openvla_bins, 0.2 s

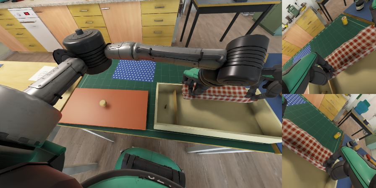R 406 8 343, 6 64 77, 14 -77 63, 0, tips 13 41 122, 26 47 125, 6 54 123, -10 43 56, -22 42 50. L 205 -5 370, 5 64 76, -14 76 -63, 0, tips 15 -43 122, 25 -51 126, 6 -49 122, -10 -43 56, -22 -42 51. Base. Camera 421, -7 -55 -83

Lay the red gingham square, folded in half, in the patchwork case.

126 151 129 120 127 129 0 128 128 128 128 128 128 128 128 128 128 128 128 128 128 128 126 151 129 120 127 129 0 128 128 128 128 128 128 128 128 128 128 128 128 128 128 128 128 128 128
